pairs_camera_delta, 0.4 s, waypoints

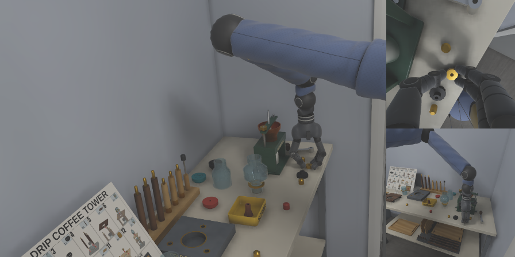R 448 135 1699, 14 92 37, 99 -9 -14, 18, tips 0 -20 177, 15 19 178, -15 20 178. Base. Camera 1620, -13 -92 -37

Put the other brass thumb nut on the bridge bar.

position x=-8 y=-47 z=-18 rotation rx=-0.1 ry=-0.7 rz=-0.3 grip=-15 thumb thumb_x=+0 thumb_y=+7 thumb_z=-3 index index_x=+0 index_y=-6 index_z=-2 middle middle_x=+0 middle_y=-6 middle_z=-2
